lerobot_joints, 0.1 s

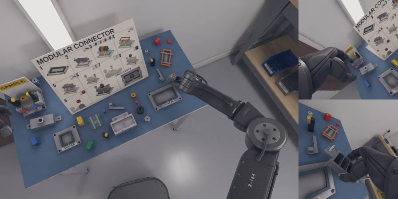R joints 99 47 -121 81 62 -57 85, 633 -341 916, -1 4 -100, 81 -58 -4, 45, tips 13 10 105, 20 68 105, 5 68 105, -8 35 47, -18 35 43. L joints 130 66 -116 111 78 -74 58, 526 313 1129, 1 0 -100, -98 -21 -1, 41, tips 13 -13 104, 20 -66 105, 5 -65 105, -8 -34 56, -18 -33 50. Torso joints 725. Base. Camera 299 -64 1711, 33 -11 -94, -22 -97 4
{"right_j1.pos": 98.8, "right_j2.pos": 46.7, "right_j3.pos": -120.6, "right_j4.pos": 81.1, "right_j5.pos": 62.2, "right_j6.pos": -56.7, "right_j7.pos": 85.5, "right_grip.pos": 56, "right_thumb_x.pos": 12.9, "right_thumb_y.pos": 10.0, "right_thumb_z.pos": 104.6, "right_index_x.pos": 19.8, "right_index_y.pos": 68.1, "right_index_z.pos": 105.3, "right_middle_x.pos": 5.0, "right_middle_y.pos": 68.0, "right_middle_z.pos": 105.3, "right_ring_x.pos": -8.4, "right_ring_y.pos": 34.9, "right_ring_z.pos": 47.2, "right_little_x.pos": -18.2, "right_little_y.pos": 34.8, "right_little_z.pos": 43.1, "left_j1.pos": 130.2, "left_j2.pos": 66.2, "left_j3.pos": -115.8, "left_j4.pos": 111.3, "left_j5.pos": 77.5, "left_j6.pos": -73.6, "left_j7.pos": 57.9, "left_grip.pos": 50, "left_thumb_x.pos": 12.9, "left_thumb_y.pos": -12.5, "left_thumb_z.pos": 104.4, "left_index_x.pos": 19.5, "left_index_y.pos": -65.8, "left_index_z.pos": 105.4, "left_middle_x.pos": 5.2, "left_middle_y.pos": -65.5, "left_middle_z.pos": 105.3, "left_ring_x.pos": -8.4, "left_ring_y.pos": -33.7, "left_ring_z.pos": 55.7, "left_little_x.pos": -17.9, "left_little_y.pos": -32.9, "left_little_z.pos": 50.2, "t1.pos": 725.1, "forward.pos": 0.0, "left.pos": 0.0, "turn_left.pos": 0.0}

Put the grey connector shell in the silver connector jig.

{"right_j1.pos": 99.7, "right_j2.pos": 48.2, "right_j3.pos": -121.3, "right_j4.pos": 84.6, "right_j5.pos": 63.0, "right_j6.pos": -51.4, "right_j7.pos": 77.2, "right_grip.pos": 39, "right_thumb_x.pos": 14.7, "right_thumb_y.pos": 33.8, "right_thumb_z.pos": 99.6, "right_index_x.pos": 18.9, "right_index_y.pos": 56.5, "right_index_z.pos": 103.6, "right_middle_x.pos": 5.3, "right_middle_y.pos": 55.4, "right_middle_z.pos": 102.3, "right_ring_x.pos": -8.5, "right_ring_y.pos": 34.9, "right_ring_z.pos": 47.0, "right_little_x.pos": -18.1, "right_little_y.pos": 35.2, "right_little_z.pos": 42.6, "left_j1.pos": 129.6, "left_j2.pos": 73.5, "left_j3.pos": -119.1, "left_j4.pos": 112.5, "left_j5.pos": 73.3, "left_j6.pos": -72.5, "left_j7.pos": 56.5, "left_grip.pos": 51, "left_thumb_x.pos": 12.9, "left_thumb_y.pos": -12.7, "left_thumb_z.pos": 104.5, "left_index_x.pos": 19.6, "left_index_y.pos": -65.6, "left_index_z.pos": 105.5, "left_middle_x.pos": 5.2, "left_middle_y.pos": -65.7, "left_middle_z.pos": 105.3, "left_ring_x.pos": -8.5, "left_ring_y.pos": -33.7, "left_ring_z.pos": 55.9, "left_little_x.pos": -18.0, "left_little_y.pos": -32.3, "left_little_z.pos": 50.0, "t1.pos": 725.8, "forward.pos": 0.0, "left.pos": 0.0, "turn_left.pos": 0.0}
